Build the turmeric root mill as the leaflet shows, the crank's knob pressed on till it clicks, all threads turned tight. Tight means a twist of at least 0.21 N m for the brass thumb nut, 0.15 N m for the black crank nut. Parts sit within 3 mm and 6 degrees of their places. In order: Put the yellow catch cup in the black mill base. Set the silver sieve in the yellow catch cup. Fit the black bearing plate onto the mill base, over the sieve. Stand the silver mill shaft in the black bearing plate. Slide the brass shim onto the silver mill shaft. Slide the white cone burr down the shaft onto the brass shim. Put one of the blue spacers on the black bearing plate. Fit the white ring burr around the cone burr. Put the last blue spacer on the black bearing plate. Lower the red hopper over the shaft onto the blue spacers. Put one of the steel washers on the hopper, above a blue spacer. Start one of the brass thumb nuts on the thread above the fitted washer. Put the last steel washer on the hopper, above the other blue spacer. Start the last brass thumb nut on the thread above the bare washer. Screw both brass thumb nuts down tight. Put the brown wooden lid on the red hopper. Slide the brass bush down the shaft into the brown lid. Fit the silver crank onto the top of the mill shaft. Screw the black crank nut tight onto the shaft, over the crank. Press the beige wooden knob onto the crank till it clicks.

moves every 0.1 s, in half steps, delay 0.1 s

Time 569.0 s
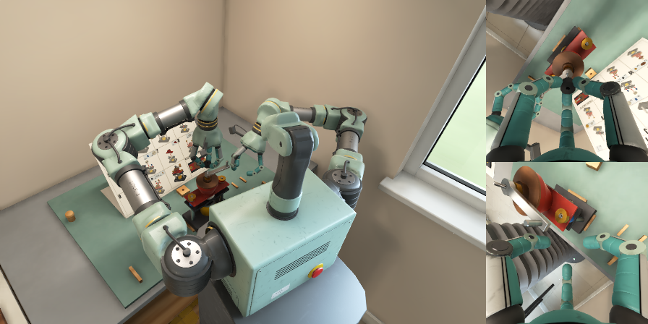C542 R515699464459582461559557557055t500464637i530518637m469518637e610654480 L488678448500600500411500455019t500518646i515492646m486492646e432638411

hold
hold
L499498496
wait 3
L499508496
L501520496
L501528496
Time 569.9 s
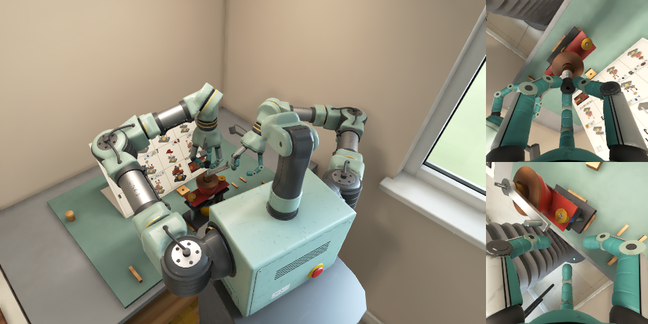C542 R515699464459582461559557557055t500464637i530518637m469518637e610654479 L488679448500600500411500455019t500518646i515492646m486492646e431638410

L499528498
L499522498i486510492m513510492
L499518498
hold
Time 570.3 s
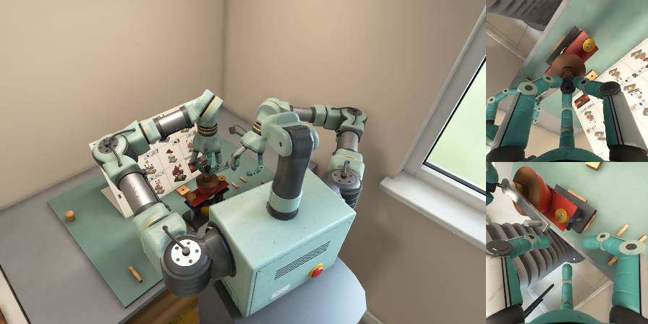C542 R515699464459582461559557557055t500464637i530518637m469518637e610654479 L488684448500600500411500455019t500519646i515493646m486492646e431642411

hold
L499498496
hold
hold
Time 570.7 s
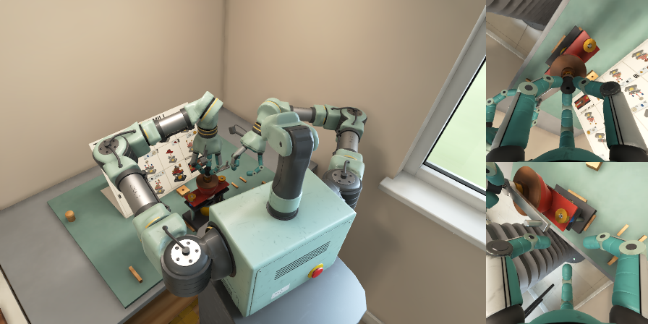C542 R515699464459582461559557557055t500464637i530518637m469518637e610654479 L488685448500600500411500455019t500519646i515493646m486492646e431643411

L499502496
L499504496
L499508496
L499506498
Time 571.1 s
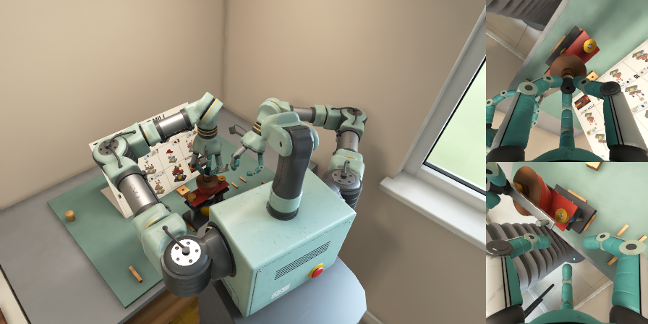C542 R515699464459582461559557557055t500464637i530518637m469518637e610654479 L488685448500600500411500455019t500519646i515493646m486492646e431644411

hold
L499500496
hold
hold
hold
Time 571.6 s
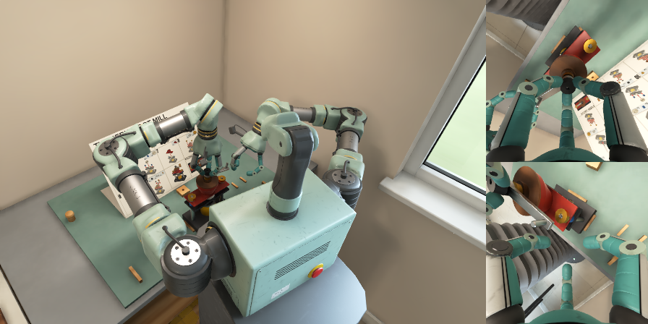C542 R515699464459582461559557557055t500464637i530518637m469518637e610654479 L488686448500600500411500455019t500519646i515493646m486492646e431645411

R493498498 L499498496500506500500t500484492i482510489m515512490
R489498499 L497496497500520500500t500479488i476514483m522516484
R485496500 L497496497500558500500t500478488i475515483m523517483
R485496498 L498496499500594500500
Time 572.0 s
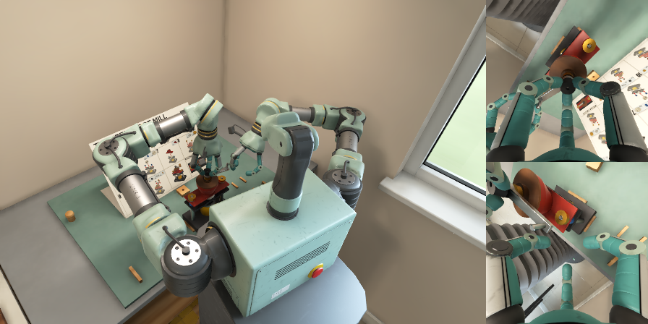C542 R514699464459582461559557557055t500464637i530518637m469518637e609654480 L488686447500600500408500461018t500518646i514492646m486492646e431644411

R483496499 L499496498500620500500
R483498499 L501496498500628500500
R483498499 L501496496500630500500
R485498498500500500500t500497502 L499496498499632498500i478517484m525514483e501474496
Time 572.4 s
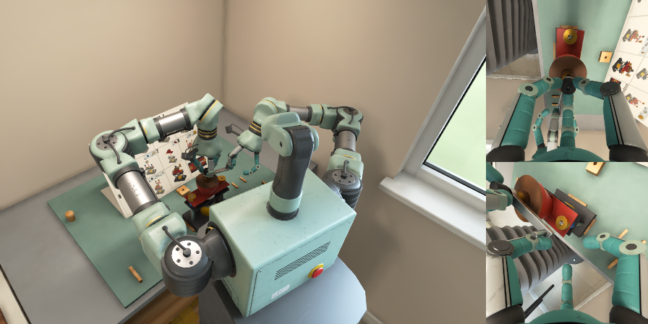C542 R512699464458582461559557557053t500467635i530518637m469518637e606654481 L488686447499600499404500530018t500518646i513491646m485494646e430639410

Rt500495502 L499496498501632498500
R491500496500500500500t500493503 L500496500501632498500i481518484m528512482
R495500495t500492504 L502496499502632499500
Rt500491504 L502496499500626500500
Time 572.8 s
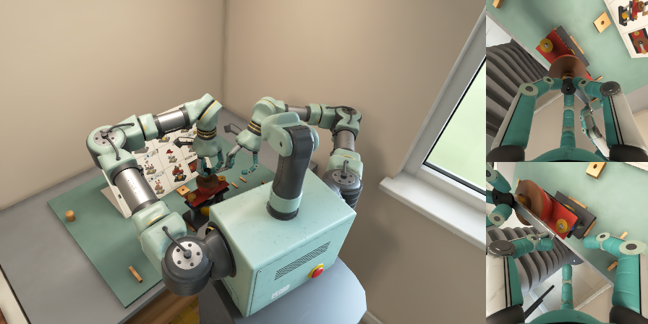C542 R511699465458582460559558556052t500469634i530518637m469518637e605654481 L487686447500600499454500589018t500518646i512491645m484495646e430634408

Rt500490505 L504496499500602500500
Rt500489504 L503496497502574499500i480519484m528511482
L503496497501554498500
Rt500489504 L501496498501548498500
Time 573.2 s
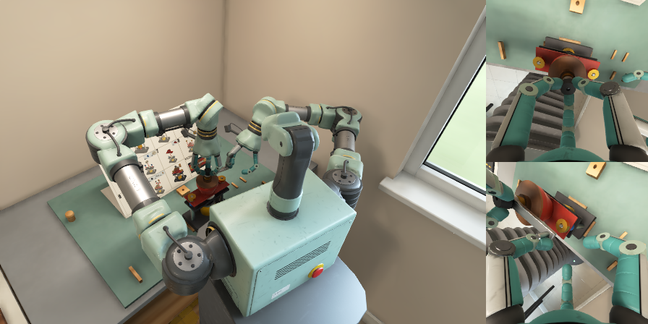C542 R511699465458581460559558556052t500468635i530518637m469518637e606654481 L487686447499600500510501600018t500518646i512491646m484494646e430629407

Rt500489503 L503496497499546498500
L503496497500544500500i481520484m529511482
L503496497502544499500
Rt500490503 L503496497502544499500
